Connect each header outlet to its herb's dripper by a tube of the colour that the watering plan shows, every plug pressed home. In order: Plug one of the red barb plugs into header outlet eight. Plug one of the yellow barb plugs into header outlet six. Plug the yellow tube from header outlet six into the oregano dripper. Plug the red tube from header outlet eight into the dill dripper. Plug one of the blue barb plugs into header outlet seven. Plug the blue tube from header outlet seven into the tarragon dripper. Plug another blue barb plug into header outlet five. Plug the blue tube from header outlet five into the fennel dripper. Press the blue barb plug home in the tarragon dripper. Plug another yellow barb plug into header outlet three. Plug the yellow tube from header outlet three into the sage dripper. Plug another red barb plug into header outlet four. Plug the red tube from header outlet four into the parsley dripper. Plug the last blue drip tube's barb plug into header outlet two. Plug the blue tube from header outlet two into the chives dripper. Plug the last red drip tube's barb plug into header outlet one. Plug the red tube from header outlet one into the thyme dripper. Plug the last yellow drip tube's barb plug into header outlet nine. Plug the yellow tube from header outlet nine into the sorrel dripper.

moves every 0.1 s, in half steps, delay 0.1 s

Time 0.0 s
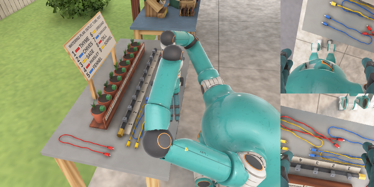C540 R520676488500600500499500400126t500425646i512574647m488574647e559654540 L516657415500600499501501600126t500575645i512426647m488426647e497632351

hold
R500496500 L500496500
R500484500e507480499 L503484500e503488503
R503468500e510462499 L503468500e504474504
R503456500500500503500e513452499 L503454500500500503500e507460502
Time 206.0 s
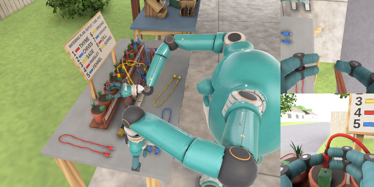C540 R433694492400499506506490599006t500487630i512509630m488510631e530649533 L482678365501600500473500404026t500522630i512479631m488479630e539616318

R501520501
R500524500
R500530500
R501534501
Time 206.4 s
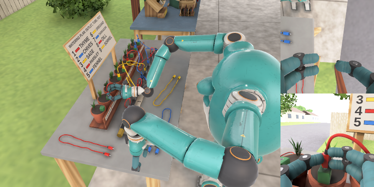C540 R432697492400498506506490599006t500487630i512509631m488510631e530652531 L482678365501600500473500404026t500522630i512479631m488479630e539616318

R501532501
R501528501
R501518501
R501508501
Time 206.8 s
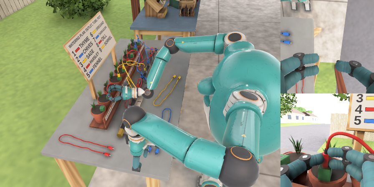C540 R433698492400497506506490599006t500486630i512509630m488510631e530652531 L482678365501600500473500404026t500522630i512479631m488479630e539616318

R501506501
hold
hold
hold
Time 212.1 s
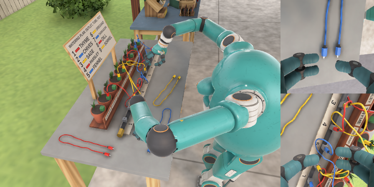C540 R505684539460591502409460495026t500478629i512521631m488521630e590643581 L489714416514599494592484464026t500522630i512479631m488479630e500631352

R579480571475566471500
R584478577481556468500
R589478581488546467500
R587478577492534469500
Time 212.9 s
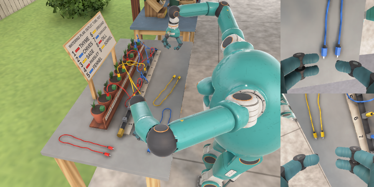C540 R537676567498600498419500558026t500478629i512521631m488521630e611625580 L489714416514599494592484464026t500522630i512479631m488479630e500631352

hold
R500500500500500500500
L500502500
L501518499500502500500
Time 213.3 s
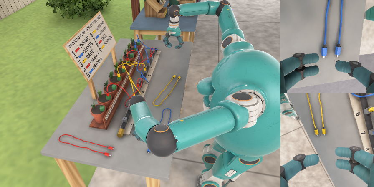C540 R537676567499600499419500558026t500478629i512521631m488521630e612625580 L489714416514599494592484464026t500522630i512479631m488479630e500631352

L503540497500504500500
L503558494500504500500
L503566494500504500500
L503558497
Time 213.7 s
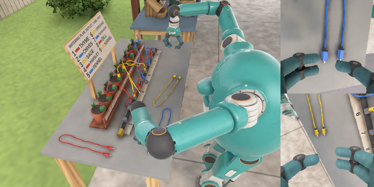C540 R537676567499600499419500558026t500478629i512521631m488521630e611625580 L490726415515599494591484461026t500522630i512479631m488479630e499638353

L500544500501502501500e496518510
L500530500
L500518500
hold
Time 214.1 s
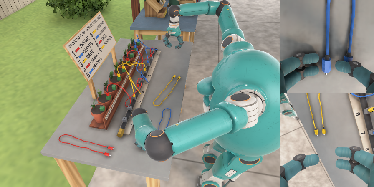C540 R537676568499600499419500558026t500478629i512521631m488521630e611625580 L490732415514599494590485460026t500522629i512479631m488479630e499641354

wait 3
L501504499500500500500
Lt500499501i500503500m500502500
Lt500496501i500505500m500505500
Li500505500
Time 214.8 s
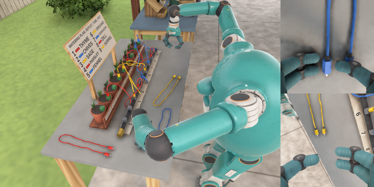C540 R537676568499600499419500558026t500478629i512521631m488521630e611625580 L490733415515599494590484460023t500521629i512481631m488480630e499641354

Lt500496500i500505500m500505500
Lt500497500i500505500m500505500
Lt500497500i500505500m500505500
Lt500497500i500505500m500505500
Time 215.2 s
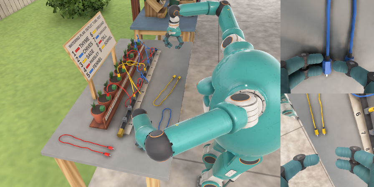C540 R537676567499600499419500558026t500478629i512521631m488521630e611625580 L490733415515599494590484460013t500516629i512487631m488486630e499641354

Lt500496500i500505500m500505500
Lt500499500i500505500m500505500
Lt500499499i500501499m500501499
Lt500497498i500502498m500502498
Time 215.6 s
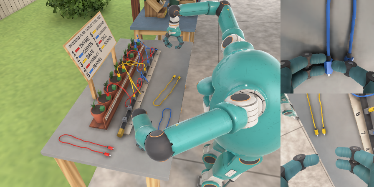C540 R537676568499600499419500558026t500478629i512521631m488521630e611625580 L490733415514599494590484460009t500516630i512490631m488490631e499641354

Lt500495498i500502498m500503498
hold
Lt500495498i500503499m500504499
hold
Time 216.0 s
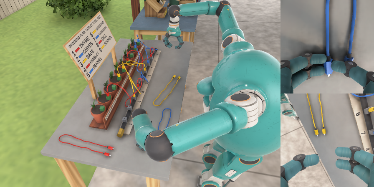C540 R537676567499600499419500558026t500478629i512521631m488521630e611625580 L490733415514599494590484460008t500515629i512491630m488489630e499641354

hold
L500486500499498501500t500494497i500503499m500505498
L501468501496494504500
L500446508490486515500t500492496i500505498m500506497
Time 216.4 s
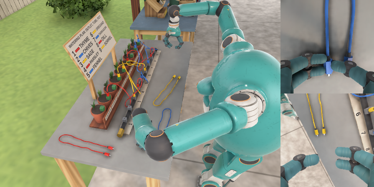C540 R537676567499600499419500558026t500478629i512521631m488521630e611625580 L490730415513599493591485462007t500515630i512491630m488490631e499639354

L500432517484478526500
L499424525478466540500t500491495i500506498m500507497
L501422533475456552500
L499426542477452560500t500491494i500506497m500508496
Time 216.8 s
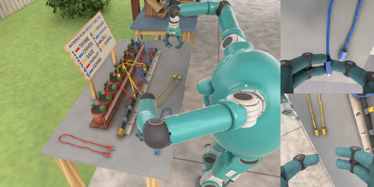C540 R537676567499600499419500558026t500478629i512521631m488521630e611625580 L489714419488597478599509485007t500514630i512491631m488490631e496629363

L496434551483450566500e480462618
L493450565493450571500t500489493i500507496m500509496e487474637
L490464579502452575500e502474658
L489474590512456577500e526458675
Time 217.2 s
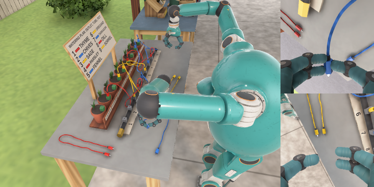C540 R537676567499600499419500558026t500478629i512521631m488521630e611625580 L486702433452578461580558517006t500514630i512492631m488490631e494622392

L486480596519460578500t500488492i500508495m500510495e554450681
L482486597531466579500e567470666
L481492599542472579500t500487491e572494645
L478504596555480575500e558528613
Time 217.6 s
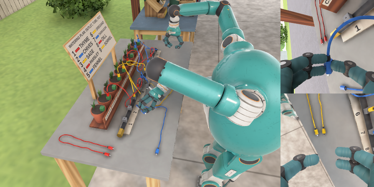C540 R537676568499600499419500558026t500478629i512521631m488521630e611625580 L481698454424550458527583549006t500514630i512492631m488490631e507616428

L472508593562486574500t500486490i500509494m500511494
L470516587569494570500
L467522581573500565500
L463528568572506555500t500485489i500510494m500512493
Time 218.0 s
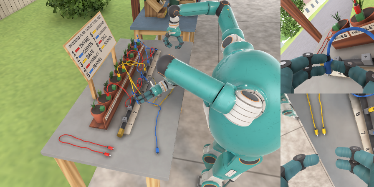C540 R537676567499600499419500558026t500478629i512521631m488521630e611625580 L474699474407522470485551584006t500514630i512492630m488490630e515630444

L459536553568512548500
L457544530556512538500t500484488i500511494m500513493
L459550512542510526500
L469542502526508516500t500483487i500511493
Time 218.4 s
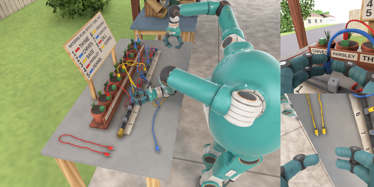C540 R537676567499600499419500558026t500478629i512521631m488521630e611625580 L465707482402503483483507598006t500514630i512492631m488490630e518647447

L480530497513506507500
L490516498506502503500t500482486i500512492m500514492
hold
hold
